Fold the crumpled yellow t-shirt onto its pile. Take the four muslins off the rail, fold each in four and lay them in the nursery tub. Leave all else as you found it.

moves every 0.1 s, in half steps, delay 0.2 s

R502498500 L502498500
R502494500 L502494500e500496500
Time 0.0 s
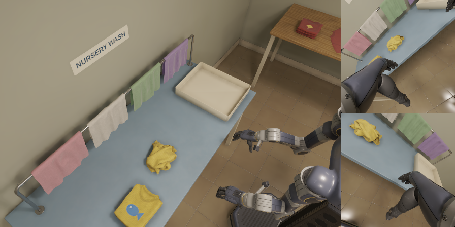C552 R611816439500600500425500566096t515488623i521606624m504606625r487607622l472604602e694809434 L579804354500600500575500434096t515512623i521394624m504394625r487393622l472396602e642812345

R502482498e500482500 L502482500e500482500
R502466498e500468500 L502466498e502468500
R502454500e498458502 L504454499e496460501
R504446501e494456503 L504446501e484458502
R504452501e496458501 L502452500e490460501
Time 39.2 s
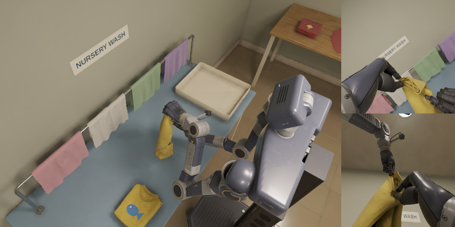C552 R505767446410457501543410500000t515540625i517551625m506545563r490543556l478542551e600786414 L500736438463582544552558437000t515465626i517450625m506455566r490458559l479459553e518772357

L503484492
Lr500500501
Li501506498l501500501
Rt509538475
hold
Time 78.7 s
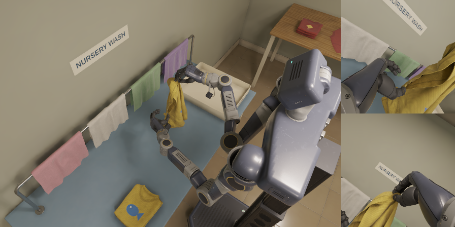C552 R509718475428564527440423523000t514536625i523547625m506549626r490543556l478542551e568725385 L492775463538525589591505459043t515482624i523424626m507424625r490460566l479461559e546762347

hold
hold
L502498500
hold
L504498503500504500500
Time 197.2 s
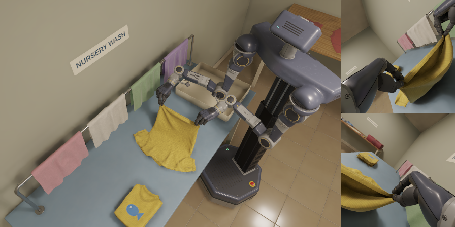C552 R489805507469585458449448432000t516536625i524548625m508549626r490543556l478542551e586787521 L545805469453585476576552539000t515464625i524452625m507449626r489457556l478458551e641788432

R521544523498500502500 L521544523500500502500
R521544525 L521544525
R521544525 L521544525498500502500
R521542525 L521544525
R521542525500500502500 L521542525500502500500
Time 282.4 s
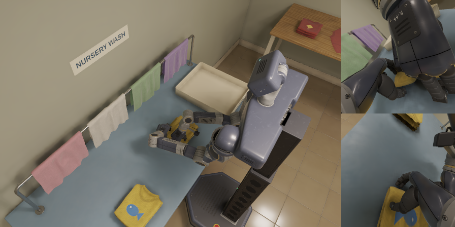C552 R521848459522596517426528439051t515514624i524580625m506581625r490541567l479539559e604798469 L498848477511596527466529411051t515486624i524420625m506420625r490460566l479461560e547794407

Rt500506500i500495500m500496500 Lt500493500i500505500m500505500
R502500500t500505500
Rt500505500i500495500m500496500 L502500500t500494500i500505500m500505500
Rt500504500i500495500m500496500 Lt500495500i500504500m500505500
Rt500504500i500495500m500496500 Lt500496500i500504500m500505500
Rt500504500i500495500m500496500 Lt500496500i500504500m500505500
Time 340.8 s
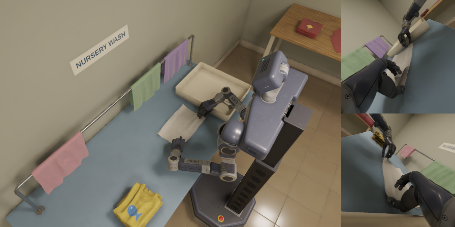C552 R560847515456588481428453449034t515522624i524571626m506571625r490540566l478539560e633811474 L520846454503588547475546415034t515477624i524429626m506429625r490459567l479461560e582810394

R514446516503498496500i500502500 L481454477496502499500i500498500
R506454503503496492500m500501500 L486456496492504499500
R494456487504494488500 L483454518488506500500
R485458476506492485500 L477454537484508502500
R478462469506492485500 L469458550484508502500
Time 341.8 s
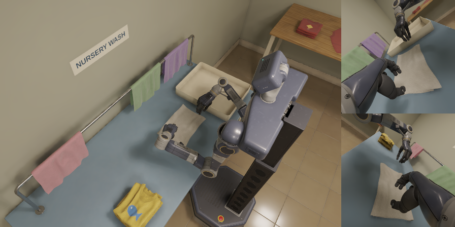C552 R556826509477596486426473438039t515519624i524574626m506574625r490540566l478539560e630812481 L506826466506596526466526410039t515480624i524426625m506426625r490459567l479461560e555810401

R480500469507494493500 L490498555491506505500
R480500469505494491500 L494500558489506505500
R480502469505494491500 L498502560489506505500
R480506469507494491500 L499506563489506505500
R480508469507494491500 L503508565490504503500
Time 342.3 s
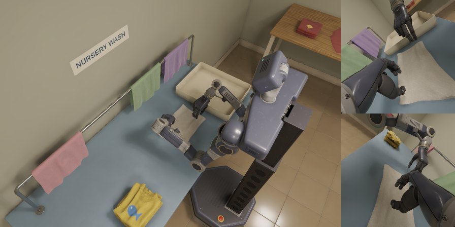C552 R550826500487599491428485433039t515519624i524574626m506574625r490540566l478539560e628812484 L503826481504599514459515410039t515480624i524426625m506426625r490459567l479461560e543806408

R480510471507494491500 L507510568490506503500
R480516469505494491500 L509514568491506505500
R480518471505494493500 L511516564491506505500
R488510482505496497500 L509510540
hold
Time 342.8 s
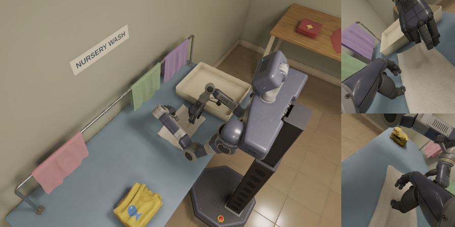C552 R544830493497600497431496428039t515519624i524574626m506574625r490540566l478539560e625811487 L504830500502600503454504411039t515480624i524426625m506426625r490459567l479461560e535800420

hold
hold
R502500498
hold
R500502500
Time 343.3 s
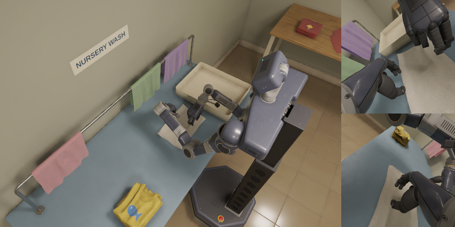C552 R544831492497600498431496427039t515519624i524574626m506574625r490540566l478539560e624811487 L505831501501600503454503411039t515480624i524426625m506426625r490459567l479461560e535799420

hold
hold
hold
R492514487500498500500 L512516512500504500500
R483532477500494500500 L523532525500506500500
R483538479500492500500 L525538526500508500500
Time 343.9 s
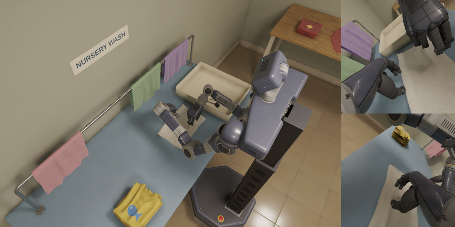C552 R543831492497600498432496427039t515519624i524574626m506574625r490540566l478539560e624811487 L505831501501600503453504412039t515480624i524426625m506426625r490459567l479461560e535799421

R486538484500492500500 L519538521500508500500
R492540487500492500500 L512540512500506500500
R495542491500494502500 L509542505500506500500
R499544496 L506544501
R502544498 L502542500
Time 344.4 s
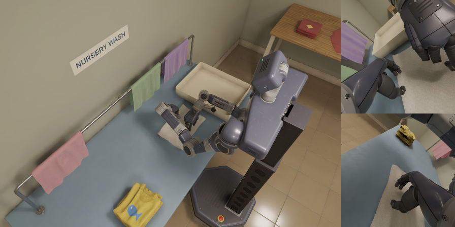C552 R539843487498600497437497422039t515519624i524574626m506574625r490540566l478539560e624811488 L510842507502600502447503415039t515480624i524426625m506426625r490459567l479461560e536798424

R502528498 L500526498
L500508498
Rt500500501 L502500498
hold
Ri500498500m500499500 Lt500499500i500501500m500501500
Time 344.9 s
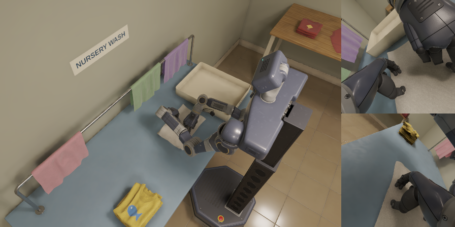C552 R539850487497600497437496422039t515519624i524574626m506574625r490540566l478539560e625811487 L510850507502600502446503416039t515480624i524426625m506426625r490459567l479461560e536798424

R502504500500498500500t500505500i500494500m500495500 Lt500495500i500505500m500505500
hold
Rt499505500i500494500m500495500 Li500505500m500505500
Rt499505500i500494500m500495500 Lt500497500i500505500m500505500
Rt499505500i500494500m500495500 Lt500497500i500505500m500505500
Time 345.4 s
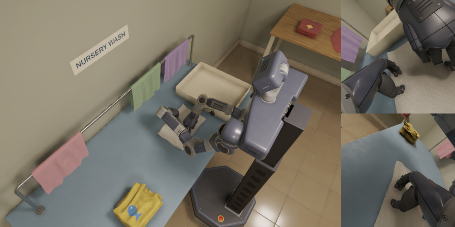C552 R539849487498600498438497422032t516522625i524568626m506569625r490540566l478539560e625811487 L510850507502600502446503416030t515476624i524431625m506431625r490459567l479461560e536798424

Rt500506500i500494500m500495500 Lt500497500i500505500m500505500
Rt500506500i500493500m500495500 Lt500496500i500505500m500505500
Rt500507500i500493500m500495500 Li500505500m500505500
Rt500507499i500493499m500495500 Lt500496500i500506500m500505500
Rt500508499i499492499m500495500 Lt500496500i500506500m500505500
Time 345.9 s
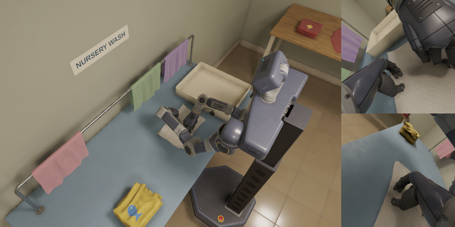C552 R539849487498600498438497422018t515526625i524558626m506561625r490540566l478539560e625811487 L510850507502600502446503416017t515471624i524439626m506439625r490459567l479461560e536798424

Rt500508499i499493499m500495500 Lt500496500i500506500m500505500
Rt500503499i499493499m500495500 Lt500496500i500506500m500505500
Ri500493499m500495500 Lt500496500i500506499m500505500
Rm500495500 Lt500496500i500506499m500505500
Rm500495500 Lt500496500i500505499m500506500
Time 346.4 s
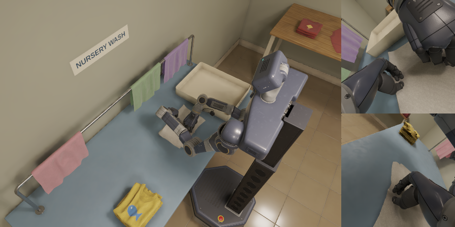C552 R539849487497600497438496422007t514529624i524551626m506553626r490540566l478539560e625811487 L510850507502600502446503416003t515465624i524448626m506447626r490459567l479461560e536798424

Rt501502500m500499500 Lt499496500m500505500
Rt501509498i498497499m500498498r500500499l500500499 Lt499495500
Rt502516496i498494497m499495496r500500497l501500497 Lt500495500
Rt502519494i497493497m499493496 Lt500494500m500502499
Rt502517495r500500497l501501497 Lt500492499
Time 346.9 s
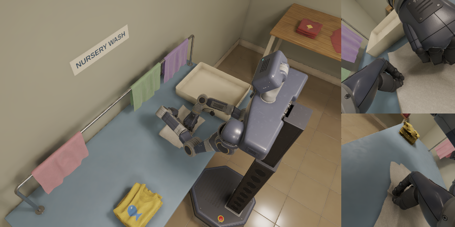C552 R539850487497600497438496422000t515532624i523545624m506548624r490540565l479539558e625811487 L510850507502600502446503416000t515461625i525452625m507452626r490459567l479461560e536798424

Rr500500497 Lt500492499
Rr500500497l500500498 Lt500492497i498504499m499505498r500500499l500500499
Rm500494497r500500497l500500498 Lt501486494i497507497m498508496r500500497l500500498
Rt502514495l500500498 Lt502478492i496510496m498511494l501500497
Rr500501497l500501498 Lr500500497
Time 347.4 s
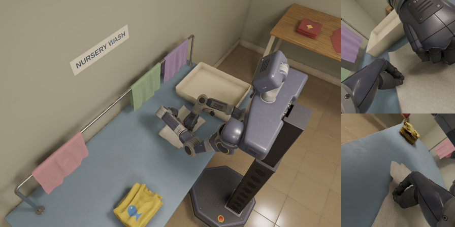C552 R539850487497600497438496422000t514536623i522543623m506547624r490540560l479540555e625811487 L510850507502600502446503416000t515459625i524452625m506452626r490459565l479461559e536798424

Rl500501498 Lr500500497l501499497
Rm499494497l500501498 Lr500500497
Rr499501499 Lr500500497l500500498
Rl500501499 Lr500500497l500500498
Rr500501499 Ll500500498
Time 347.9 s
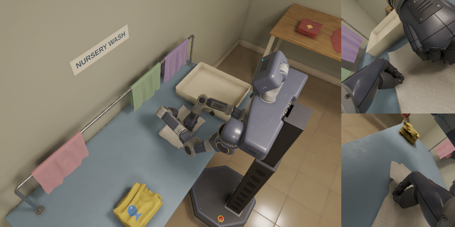C552 R539850487497600497438496422000t514536623i522543623m506547624r490541557l478541551e625811487 L510850507502600502446503416000t515456625i524453625m505452626r490460561l479460555e536798424

Rr500502499 Lr500499497l500499498
Ll500499498
hold
Lr499499499l500499499
hold
Lr500499499
Lr500499499
Lr500499499
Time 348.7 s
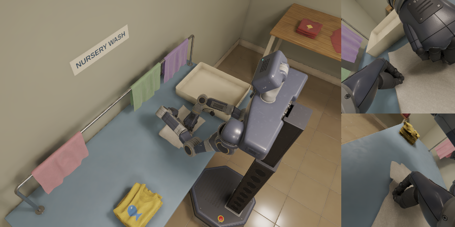C552 R539850487497600497438496422000t514536623i522543623m505547624r490543556l478542551e625811487 L510850507502600502446503416000t515456625i524453625m505452626r490457556l478459551e536798424

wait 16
L500500500
hold
hold
hold
hold
hold
R502504498
L502500498
hold
L500500498
hold
hold
hold
hold
hold
hold
hold
hold
L500492498
Rt502510497i501500500m500499499r500499501l501499501 L500484498t502486495i498505498m501506496r500500501l500500501
Rt501497500i503515503m501512501r500499502l501498503 L502480500t501502499i500493501m502492499r500500503l500500503
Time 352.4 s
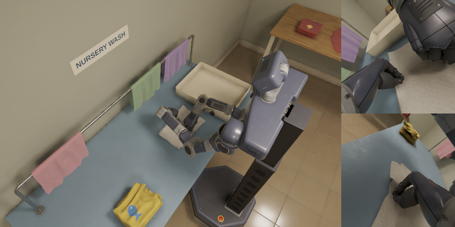C552 R539850487497600497438496422000t514536623i522543623m506547624r490543556l478542551e625811487 L510849507502600502446503416000t515456625i524453625m505452626r490457556l478459551e536798424

R501502496t501485501i503527503m501520501r500497506l500499505 L502480500t500517500i500483502m501482500r500502508l501502507
Rt500481502i501526502m501524501r500498506l501498507 L500480498t500519499i500479500m501480499r500502505l500502504
R502502498t500480502i500523500m500518501r500499504l500499505 L500480498i500484499m500486500r500501503l500501502
Rt499483501i498520498m500509500r500500502l501499503 L502480498r500500502l500500502
Rt500485500i498512498r500500502 L502480500i499497500
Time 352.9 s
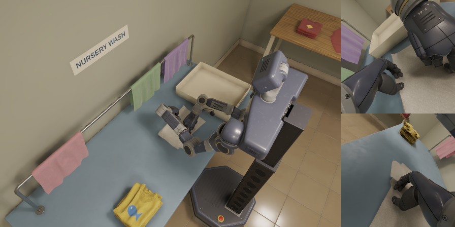C552 R539850487497600497438496421031t515525624i524570626m507572625r490540563l479539558e625811487 L510844507502600502446503416026t515474624i524433626m507432625r490459562l478461556e536798424

R504502501t500487500i499506500r500500502l500500501 L502482500r500500502
Ri501497501r500500502 L500480500r500500502l501500501
Rt500506500i501498501m500498500 L500480500
Rt501516499i501495501m500495499r500500498l501500498 L502482498
Rt501523497i500494500m500493498r500500497 L502488498l500500501
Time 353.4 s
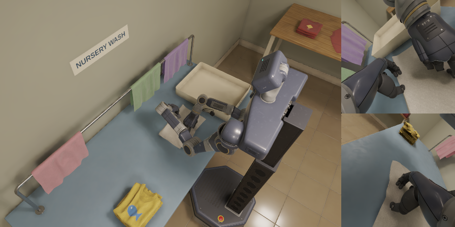C552 R539850487497600498438496421048t515514624i523579625m506575625r490540565l478539560e625811487 L510839507502600502447503416031t515476624i523430626m507430625r490459566l479461559e535798424

Rt501519496i500494499m500494498r500500497l501500497
Rt501510498i500495499m500496499r500500497l501500497
Rt500501501i500498500m500498501r500500497
Rt500496502m500500501r500500497l500500498
Rm500500501r500501497l500500498
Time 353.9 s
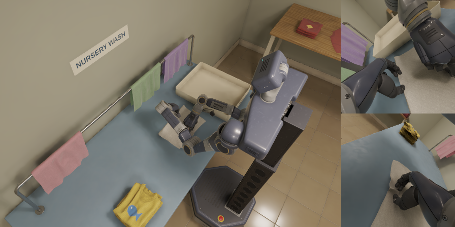C552 R539850487498600497438496422019t516536621i524572624m506567623r490540561l479539556e625811487 L510838507502600502446503416031t515477624i523430626m507430625r490459566l479461560e535798424

Rt499496502r500501499l500501498
R500498498r499502500l500501500
Rt499497501r499501502l500501501
Rt499489501i500500501m500505501r500499507l500499506
R502500500t499483501i500503501m500508501
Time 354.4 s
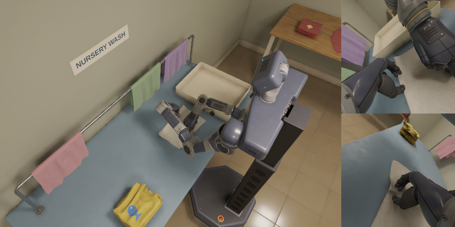C552 R539850487498600497438496422022t515532624i523572625m506567624r490542559l479540554e625811487 L510838507502600502446503416031t515477624i523430626m507430625r490459566l479461560e535798424

Rt500483501
R502500500t500489500i500499500m500501500 L500498498t500502500i500498500m500498500
R502488500t500488500i500504500m500504500 L490492483504500499500t500505500i500495500m500494500
R504472501 L475482458506498497500m500495500
R502460500t500498500 L469478443509498495500
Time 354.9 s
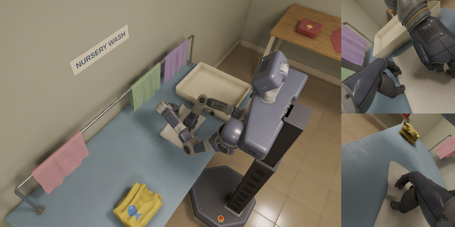C552 R539849487498600497438496422045t515513624i523574626m507574625r490540566l479539559e625811487 L509837506503600504447504416035t515478624i523428626m507428625r490459566l479461560e535798423

R502460500t500505500 L468480441509498495500
R502464500t500506500 L470482441509498495500
R500468502t500505500 L472484442507498495500
R498470502 L474486442507498495500
R498474500 L474490440509498495500
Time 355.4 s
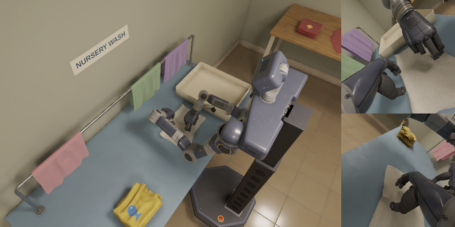C552 R539839487497600497438496422048t515515624i523578626m507578625r490540566l479539559e623811488 L500832491507599512449514415041t515481624i523425626m507425625r490459566l479461560e535801415

R494476501500502498500 L474492438511496493500
R488478502502502498500 L475492432511496491500
R479478505502502498500 L478492428513496492500
R473480506 L478494426513494494500
R467482507502502500500 L484496427511494493500
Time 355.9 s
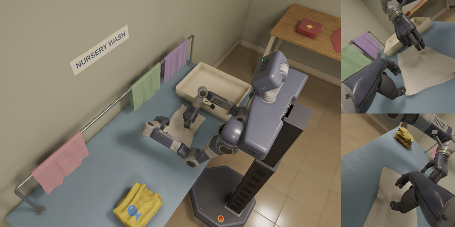C552 R536832488499600498437498422047t515516624i523578626m507578625r490540566l479539559e618810492 L493829473512596524453527416041t515481624i523425626m507425625r490459566l479461560e537804408

R462484509502502500500 L488494430511496491500
R460488509502502498500 L493496434513496492500
R461492507 L498498441513496494500
R459494506500502500500 L505500450509498495500
R455498506 L510502459
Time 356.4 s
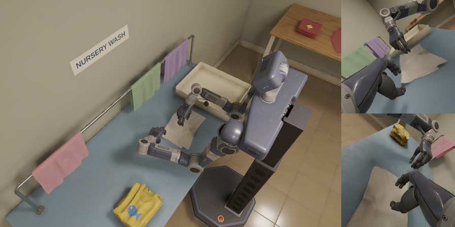C552 R525828491500600500436500423047t515516624i523578626m507578625r490540566l479539559e608807497 L490828455517592536460540418041t515481624i523425626m507425625r490459566l479461560e539806402

R451500503 L513506463
R445500501 L515512462500500500500
R438502495 L517516462
R434504495 L519518466
R430506494 L524522469
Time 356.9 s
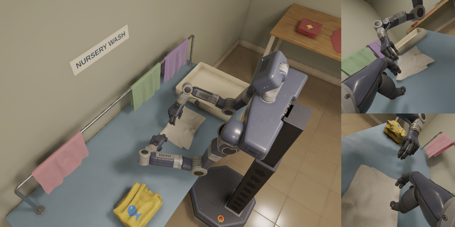C552 R509829491500600499435500424047t515516624i523578626m507578625r490540566l479539559e595801501 L493831444518591538461542418041t515481624i523425626m507425625r490459566l479461560e544807399

R428508494 L528524472
R450506495 L521516481
R482502498
R500500500 L504500501
hold
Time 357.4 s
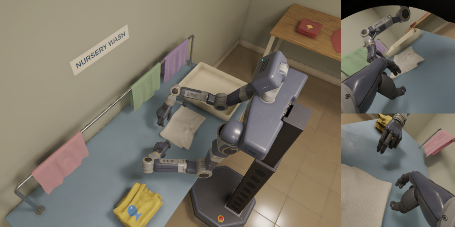C552 R494831489501600499435500424047t515516624i523578626m507578625r490540566l479539559e584792502 L497836438518591538461542418041t515481624i523425626m507425625r490459566l479461560e549809397

hold
L502498500
hold
R504500503
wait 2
R502498500
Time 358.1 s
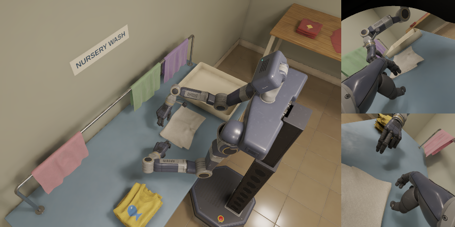C552 R494831490500600500435499424047t515516624i523578626m507578625r490540566l479539559e584793502 L498836438518591538461542418041t515481624i523425626m507425625r490459566l479461560e549809397

hold
R499502494502500500500t500497500i500503500m500503500 L504498501500498500500t500503500i500497500m500497500
R493510477504498499500 L508500501500490500500
R489518462505498497500t500498500i500502500 L512504502500484500500
R489522462505498495500 L514506504500484500500
R490526468507498495500 L516506504500484500500
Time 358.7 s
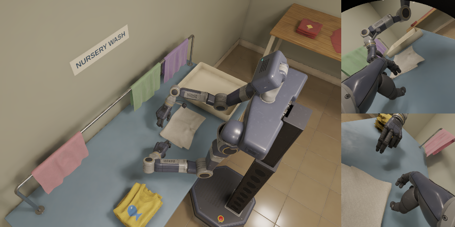C552 R493833487501600501436502423052t515514624i524580626m507580625r490540566l479539559e582792501 L498836438516591539465542416046t515484624i523423626m507422625r490459566l479461560e553810397

R493530477506496497500 L516506504500482500500
R496530483504496499500 L517508506500484500500
R499532492502500498500 L519508507500490502500
R502536498 L521508507
R502538500 L523512507
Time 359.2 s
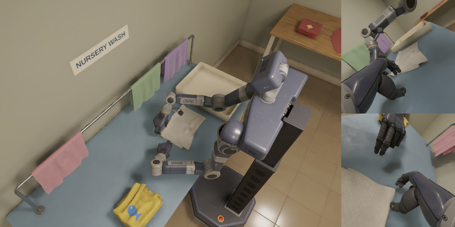C552 R490841480505600506438508422052t515513624i524580626m507581625r490540566l479539559e578789497 L502838439511591541478542412047t515484624i523423626m507422625r490459566l479461560e563811397

R504536501 L521512507
R504520501 L514504504
hold
hold
L502500500
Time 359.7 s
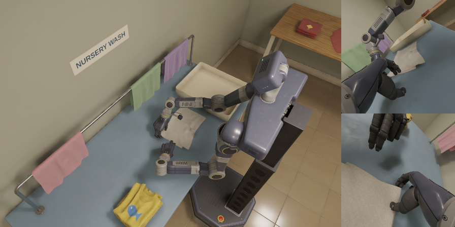C552 R491849480506600506438508422052t515513624i524580626m507581625r490540566l479539559e578789496 L506841441510591541478542412047t515484624i523423626m507422625r490459566l479461560e567812397

hold
hold
L502498502
hold
hold
Rt500502500i500498500m500498500
